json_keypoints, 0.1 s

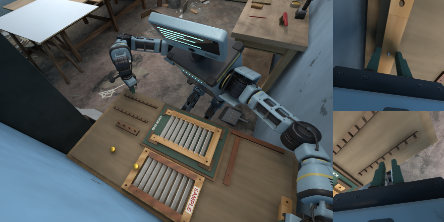R 475 -218 979, 0 0 -100, -5 -100 0, 16. L 426 741 931, 0 0 -100, 35 -94 0, 34. Base. Camera 698 423 1675, -33 -45 -83, -75 66 -6
{"right": {"points": [474.6, -217.7, 1099.1, 475.8, -199.8, 979.1, 474.1, -235.5, 979.1]}, "left": {"points": [426.6, 740.6, 1051.2, 435.7, 715.5, 931.1, 417.0, 765.8, 931.2]}, "base": [0.0, 0.0, 0.000]}

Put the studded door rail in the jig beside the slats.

{"right": {"points": [474.5, -217.9, 1099.1, 475.6, -200.0, 979.2, 473.9, -235.7, 979.1]}, "left": {"points": [429.3, 697.6, 1077.2, 432.5, 687.2, 957.2, 425.5, 706.2, 957.1]}}
